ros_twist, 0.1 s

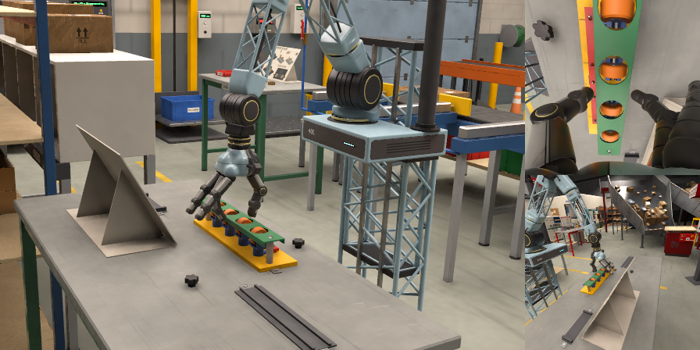R 549 172 92, 2 2 -100, 100 2 2, 65, tips 0 -45 176, 30 123 158, 0 43 178, -30 122 159. Base. Camera 1297 1668 645, -47 -85 -26, -88 47 3

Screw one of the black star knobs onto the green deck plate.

twist: {linear: {x: -0.007, y: 0.000, z: 0.096}, angular: {x: -0.03, y: -0.03, z: 0.44}}
gripper: {position: 0.066}
thumb: {thumb_x: 0.000, thumb_y: 0.000, thumb_z: 0.000}
index: {index_x: 0.000, index_y: 0.000, index_z: 0.000}
middle: {middle_x: 0.000, middle_y: 0.000, middle_z: 0.000}
ring: {ring_x: 0.000, ring_y: 0.000, ring_z: 0.000}
cmd_vel: {linear: {x: 0.000, y: 0.000}, angular: {z: 0.00}}
